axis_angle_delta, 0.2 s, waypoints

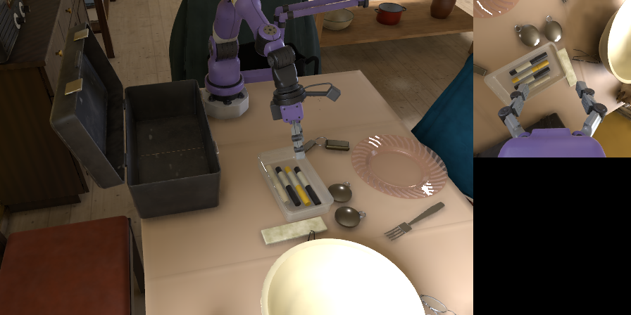R 421 95 162, 35 18 -92, 91 -31 28, 78. Camera 1054 -183 763, -72 15 -68, 21 98 0

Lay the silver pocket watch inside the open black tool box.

position: 4.0 4.3 -3.0; rotation: 0.41 0.26 -0.87 17.2
